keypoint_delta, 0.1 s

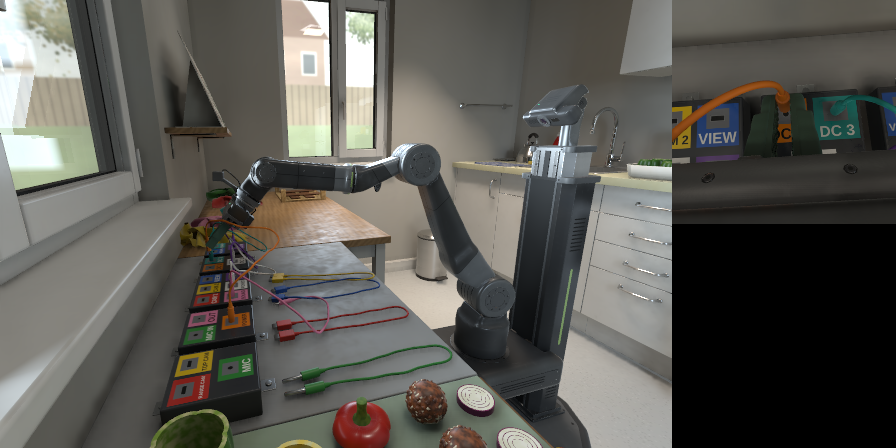R -316 245 789, -63 75 -19, -29 -1 96, 10. Base. Camera 1103, 0 25 97, 100 2 0

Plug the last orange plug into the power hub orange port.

R499519499497500509503500491 B500500500
